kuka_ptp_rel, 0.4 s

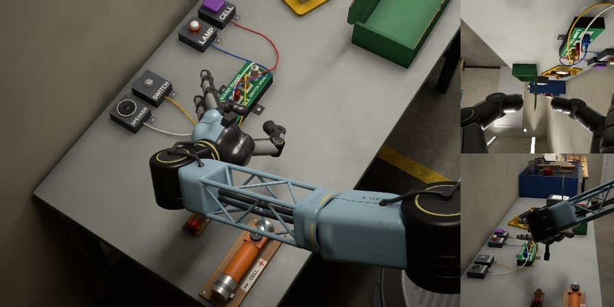R joints -70 68 -60 89 3 79 26, 635 174 194, -16 -86 -49, 98 -19 1, 41, tips 0 -33 158, 30 123 159, 0 31 160, -30 125 157. Torso joints 519. Camera 338 885 1456, 22 -43 -88, -91 -41 -3

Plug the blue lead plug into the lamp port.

END
